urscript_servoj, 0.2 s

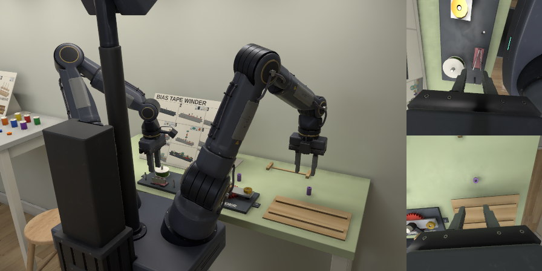R joints -7 16 -33 99 -11 60 -20, 405 -391 119, -1 0 -100, 0 -100 0, 40. L joints 31 18 64 136 -42 55 -24, 272 133 77, 0 0 -100, -100 -6 0, 33. Torso joints 493. Base. Camera -662 -608 663, 81 46 -37, 48 -87 -2
servoj([-0.1149, 0.2762, -0.5688, 1.7333, -0.1972, 1.0413, -0.3406]) # right
rq_move(162) # right
servoj([0.5415, 0.3223, 1.1086, 2.3750, -0.7297, 0.9683, -0.4119]) # left
rq_move(179) # left
set_torso([0.493])
set_base([0.000, 0.000, 0.0000])

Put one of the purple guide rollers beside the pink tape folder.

servoj([-0.0822, 0.4076, -0.5785, 1.6486, -0.1149, 0.9953, -0.3905]) # right
rq_move(180) # right
servoj([0.8206, 0.1356, 1.1647, 2.3455, -0.5704, 0.9482, -0.6733]) # left
set_base([0.000, 0.000, -0.0002])
